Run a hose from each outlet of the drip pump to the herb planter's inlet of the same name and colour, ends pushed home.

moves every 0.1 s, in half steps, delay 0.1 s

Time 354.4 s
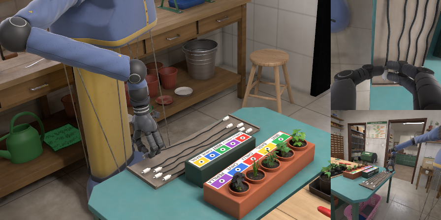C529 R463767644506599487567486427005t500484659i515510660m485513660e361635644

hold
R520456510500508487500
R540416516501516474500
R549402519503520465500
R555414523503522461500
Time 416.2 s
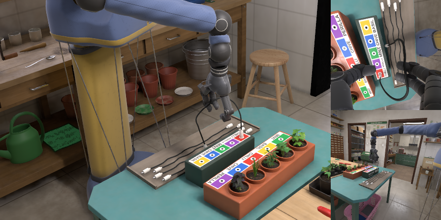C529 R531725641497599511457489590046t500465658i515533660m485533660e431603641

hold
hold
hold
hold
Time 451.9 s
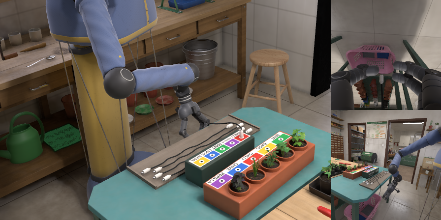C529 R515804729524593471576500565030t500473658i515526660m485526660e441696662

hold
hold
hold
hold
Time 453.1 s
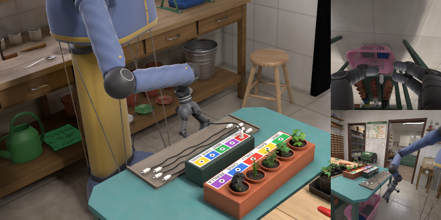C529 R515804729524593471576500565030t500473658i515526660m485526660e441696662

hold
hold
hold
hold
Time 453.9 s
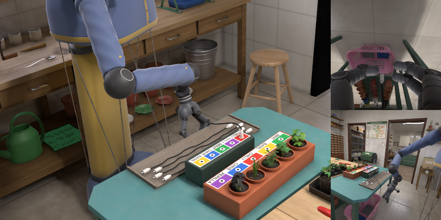C529 R515804729524593471576500565030t500473658i515526660m485526660e441696662

hold
hold
hold
R509500488494498494500
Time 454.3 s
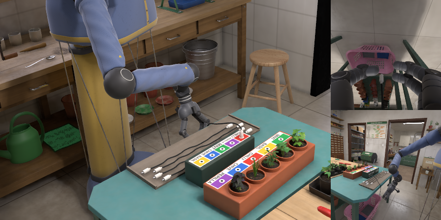C529 R515804729524593471576500565030t500473658i515526660m485526660e441696662

R517502475488498489500
R519504470485498488500
R519502470485496488500
R518502468485496488500e487474481
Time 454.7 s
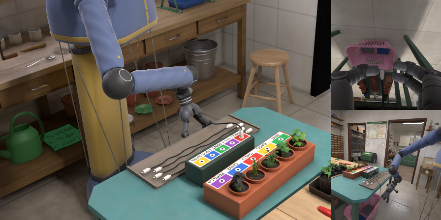C529 R519805723531588464575500566030t500473658i515526660m485526660e438695661

R520502467485498486500e500460475
R520502472486498486500e519446474
R520502472487496488500
R521500469485496488500
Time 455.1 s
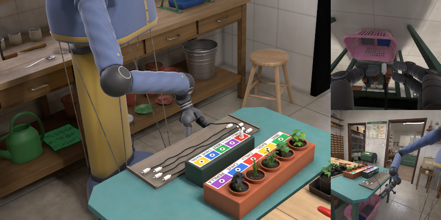C529 R524806716539581456574501567030t500473658i515526660m485526660e441687657

R520500472487496488500
R510498481493498492500
R504496494
R499498503500500500500
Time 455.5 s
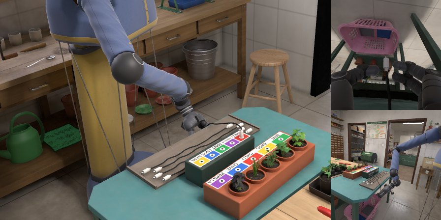C529 R527807710545575451573501568030t500473658i515526660m485526660e451678656

hold
hold
hold
R501500502
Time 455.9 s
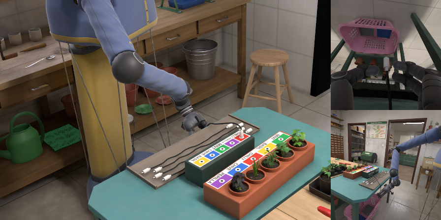C529 R527807710545574451573501569030t500473658i515526660m485526660e451678656

R502500499502500499500t500504500i500496500m500496500
Rt500505500i500495500m500495500
R503496501i500495500
Rt500503500i500495500m500495500
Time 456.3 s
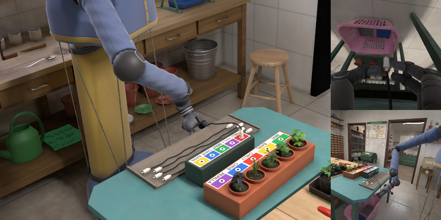C529 R527807710546575452573500569022t500477658i515522660m485522660e452676656

Rt500502500i500495500m500495500
Rt500502500i500495500m500495500
Rt500503500i500495500m500495500
Rt500504500i500495500m500495500
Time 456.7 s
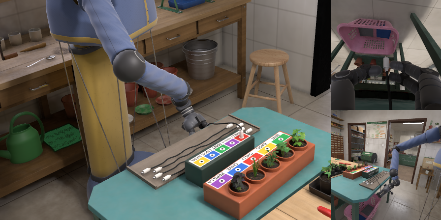C529 R527807710545575452573500569013t500480658i515516660m485516660e452676656

Rt500504500i500495500m500495500
Rt500504500i500495500m500495500
Rt500499500i500500499m500495500
Ri500501500m500495500
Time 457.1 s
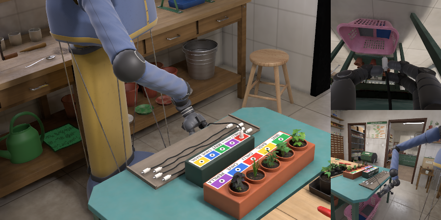C529 R527807710545575452573500569007t500482659i515513661m485511660e452676656

Rt500501499i500498499m500500499
Rt500505498i500496499m500500499
Rt500507497i500494497m500499498
Rt500507497i500494497m500497498
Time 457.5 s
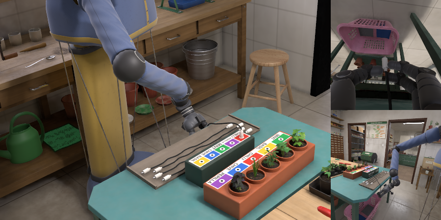C529 R527807710545575452573500569005t500483658i515513660m485509659e452676656

Ri500493497
hold
Rm500498500
Ri500492497
hold
R498496505
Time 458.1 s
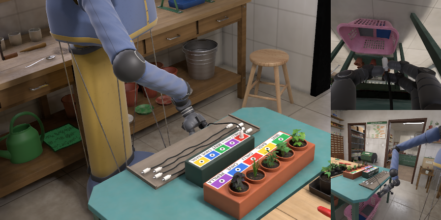C529 R527807710545575452573500569002t500484658i515513661m485506658e452676656

R488488519509500507500e477508495
R477476531519500517500e449524493
R472468535523500524500e445532494
R468462537526500525500e465518497
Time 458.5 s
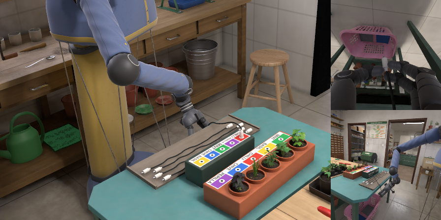C529 R523804715538584461572499569002t500484658i515513661m485505658e444681655

R471448532523500522500e489490493
R474432524517502517500
R480420516508502512500
R484412510505500509500
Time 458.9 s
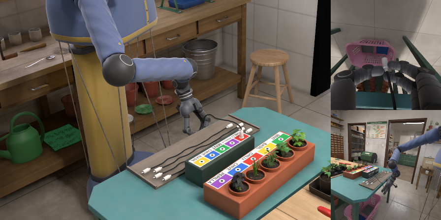C529 R517791720527592473573499569002t500484658i515513661m485505658e443676653

R486408503e513446483
R489404493501500504500e507436478
R495406474e484434472
R502408451501500502500e454434465
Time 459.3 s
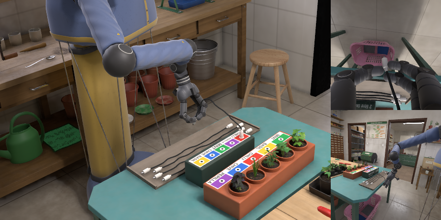C529 R515771718526593475572499569002t500484658i515513661m485505658e444664648

R508414432501498497500i500491496e423432462
R512422419501496496500
R515424412498496494500
R517426411498496494500
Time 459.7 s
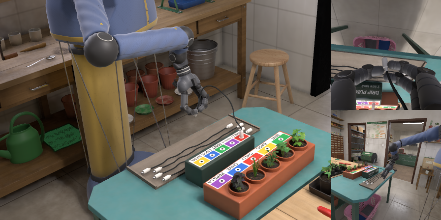C529 R517754701529593475570497571002t500484658i515513661m485505658e427651641

R517426411498496494500t500507497i500492497m500499500
R517426411498496494500
R515426412498496494500
R515426412500496494500e417458493
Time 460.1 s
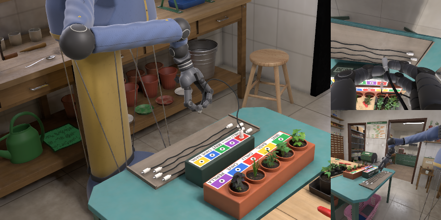C529 R521737678533591476568495573001t500485659i515513662m485505658e409641638

R517428411500496494500e424460495
R523432409497496492500
R529440407497496492500
R535448407499494492500
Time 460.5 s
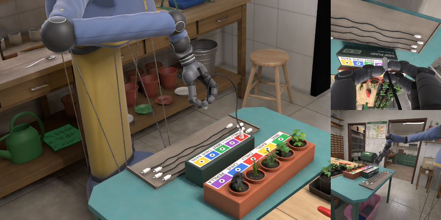C529 R526725660538590476565492575001t500485659i515513662m485505658e396634637

R546458407499494490500
R550468408496494489500
R557480410496494489500
R565492413498494488500
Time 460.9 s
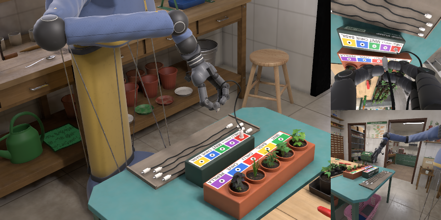C529 R537718640545587478561489579001t500485659i515513662m485505658e393633637

R569502418498494488500
R569510420496494489500
R568524427496492489500
R561540438496492489500
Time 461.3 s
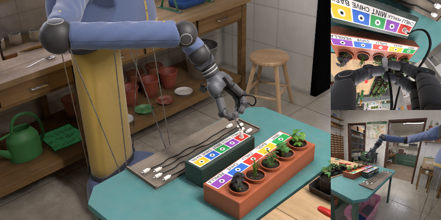C529 R553721622552583480555485582001t500485659i515513662m485505658e399637637

R547560458497496491500e529530503
R533578480497498492500
R523584494497498492500
R516584503498498494500
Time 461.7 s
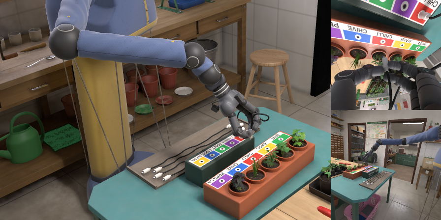C529 R562738614557580481552483584001t500485659i515513662m485505658e405644638

R507570508
R501554508499500498500
R498532507
hold
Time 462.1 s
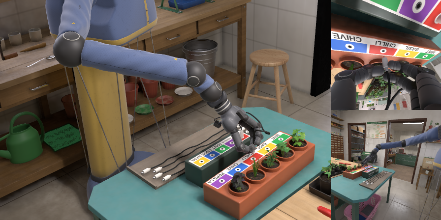C529 R562748615558579481551483584001t500485659i515513662m485505658e406650639

R499500504
R499498504
hold
R501502502502500499500
R500508500504500499500
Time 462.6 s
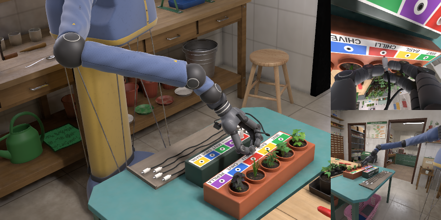C529 R562748615558579481551483584001t500485659i515513662m485505658e406651639

R500512500504500499500e509504501
R501510502
R501504502502500499500
hold
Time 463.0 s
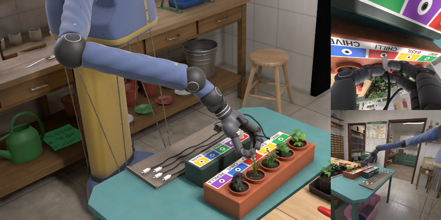C529 R562752614559579483551480584001t500485659i515513662m485505658e407651639

hold
hold
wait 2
R501494502
hold
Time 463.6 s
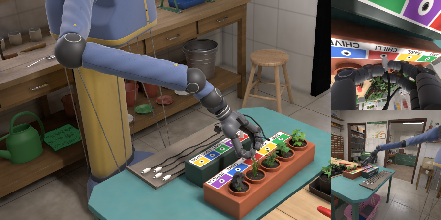C529 R562751614559579483551480584001t500485659i515513662m485505658e407651639

R499494503
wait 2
R499498503t500508495i500490495m500498499
R499502503t500511494i500487494m500496498
R499506503
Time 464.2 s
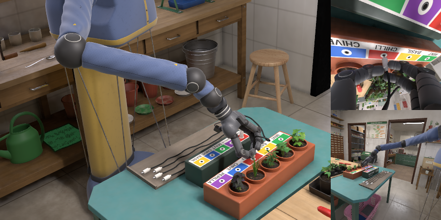C529 R562751614559579483551480584001t500485659i515513662m485504657e407651639

R499508503t500511493i500487493
Ri500486493m500498499
R499504504
hold
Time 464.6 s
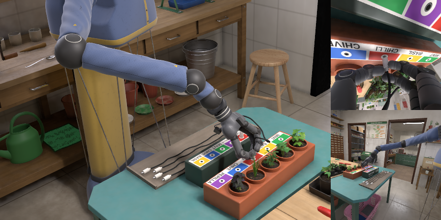C529 R562753614559579483551480584000t500486659i515513661m485501656e407652639

hold
hold
R498508505t500513492i500484492m500498499
R496514506t500519487i500479488m500493495
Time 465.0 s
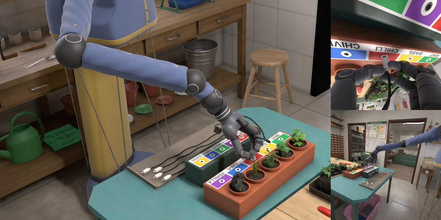C529 R562753614559579483551480584000t500486658i515514661m485500656e407652639

R496520506t500521485i500477487m500491494
R494524508t500522485i500476487
R494526508m500492495
R493532509
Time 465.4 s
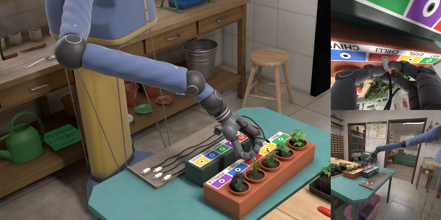C529 R562754614559579483551480584000t500487658i515514660m485499655e407653639

hold
hold
hold
hold
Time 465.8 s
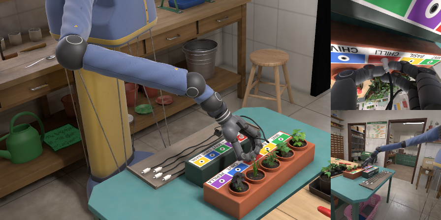C529 R563755614559579483551479584000t500487658i515514660m485498655e408653640

hold
R496508506t500518488i500480491m500494495
R499498503t500508495i500491497m500497498
R499498503t500499500i500499500m500501500
Rt500498500i500501500m500502500
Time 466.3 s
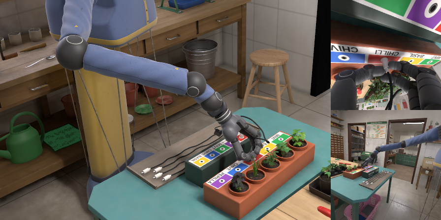C529 R563755614559579484551480584000t500486658i515515660m485499656e408653640

R497498503t500497500i500502500m500504500
Rt500496499i500503500m500504500
Rt500491500i500509500m500517503
Ri500509500m500517503
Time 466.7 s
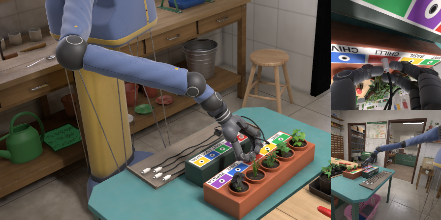C529 R562755614559579483551480584008t500481658i515518660m485504656e408653640

Rt500496500i500505500m500515503
Ri500499500m500508502
Rt500502500
Rt500499500i500499500m500504501
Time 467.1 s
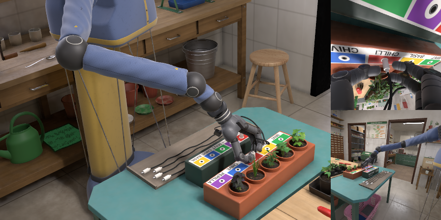C529 R562755614559579483551480584021t500477658i515522660m485520659e408653640

R499494503
R495492504
R482486509
R465480510
R446476502
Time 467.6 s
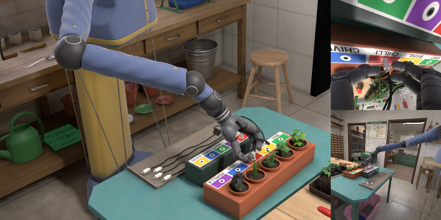C529 R560754615559579483551480583024t500476658i515522660m485522660e403652639

R430474493t500501500
R421476486i500499500m500498500e430474499
R417476481m500499500
R414478479t500503499i500498499m500498499
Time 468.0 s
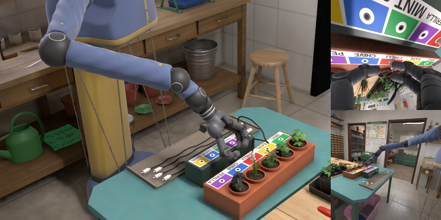C529 R545749613559579483551480583023t500477658i515522660m485522660e388646639

R421480481t500500501i500499500m500499500
R452486489t500500501
R484494497
hold
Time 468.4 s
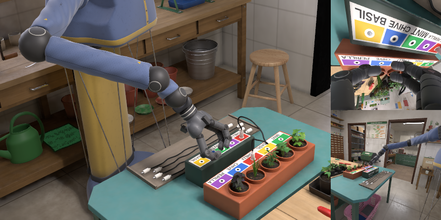C529 R531746609559579483551480584021t500477659i515521660m485521660e378643640

hold
R499496503
hold
R497494503
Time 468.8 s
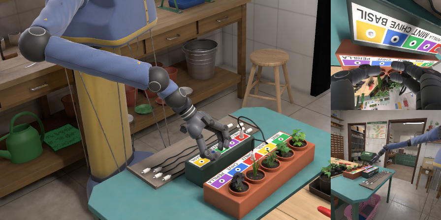C529 R531746609559579483551480584021t500477659i515521660m485521660e378643640

R497496503
hold
hold
hold
R465470497504510501500
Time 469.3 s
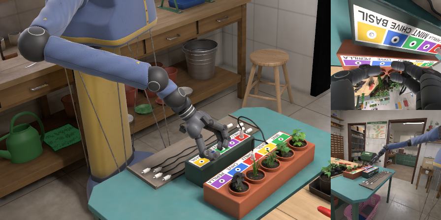C529 R531746609559579483551480584021t500477659i515521660m485521660e377643640

R432444494510522503500
R413434495511528502500
R413440499514532504500
R411454506517542505500
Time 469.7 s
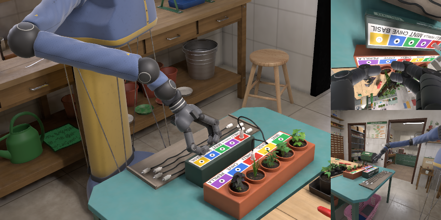C529 R516736608555581479564475573021t500477659i515521660m485521660e363637643

R414468515521550505500
R419484522524554507500
R425492527524554507500
R430498529522554507500
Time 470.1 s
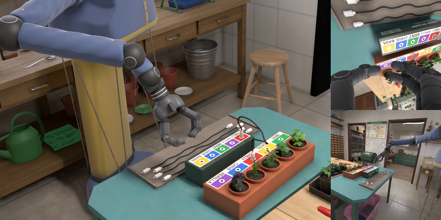C529 R498731610543586474586469540021t500477659i515521660m485521660e355633646

R430502529522554509500
R430504531524554508500
R431504533524556507500e494490502
R432510535524556507500
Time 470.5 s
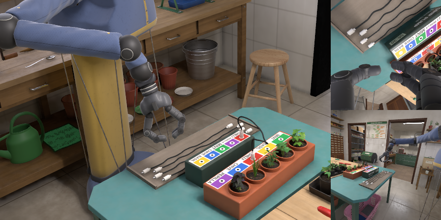C529 R482733616529592475595470498021t500477659i515521660m485521660e351631647

R432520535524554507500
R434542540522552507500
R441560542520548508500
R457572541517538507500
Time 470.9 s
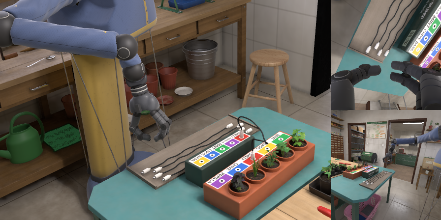C529 R468740624516597481587477456021t500477659i515521660m485521660e349631648

R470580534514528504500
R481578524507518502500
R490568514503508501500
R496538506
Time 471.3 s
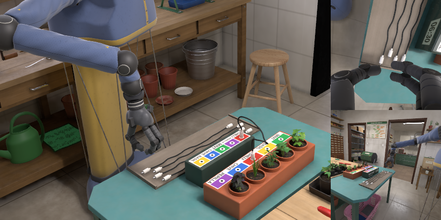C529 R461759630510599487578484439021t500477659i515521660m485521660e352635647

R499510503
hold
hold
hold
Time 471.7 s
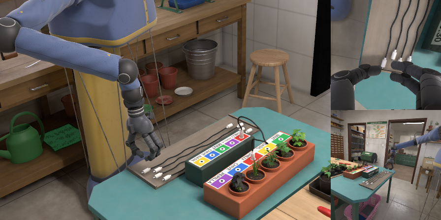C529 R461761630510599487578484439021t500477659i515521660m485521660e352636647

hold
R503498503
hold
hold
hold
